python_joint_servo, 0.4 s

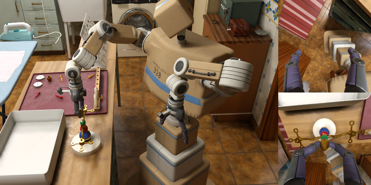R joints 119 -3 -133 57 -67 47 -79, 497 -152 1016, 0 0 -100, -67 -74 0, 19, tips 0 -19 146, 0 17 146. L joints 139 36 -111 140 -65 31 -76, 261 229 1040, 0 0 -100, 0 -100 0, 126, tips 0 75 146, 0 -74 147. Torso joints 500. Base. Camera 924 870 1894, -49 -65 -58, -79 61 -1
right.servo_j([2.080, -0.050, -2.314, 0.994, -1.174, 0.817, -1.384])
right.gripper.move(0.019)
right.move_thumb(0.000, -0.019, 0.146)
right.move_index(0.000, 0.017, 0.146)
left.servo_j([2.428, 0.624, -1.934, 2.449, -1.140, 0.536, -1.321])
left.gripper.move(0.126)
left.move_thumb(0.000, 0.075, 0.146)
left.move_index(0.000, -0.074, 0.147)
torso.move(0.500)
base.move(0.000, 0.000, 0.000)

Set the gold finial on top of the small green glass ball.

right.servo_j([2.062, -0.044, -2.294, 1.015, -1.157, 0.779, -1.374])
right.gripper.move(0.005)
right.move_thumb(0.000, -0.003, 0.139)
right.move_index(0.000, -0.006, 0.136)
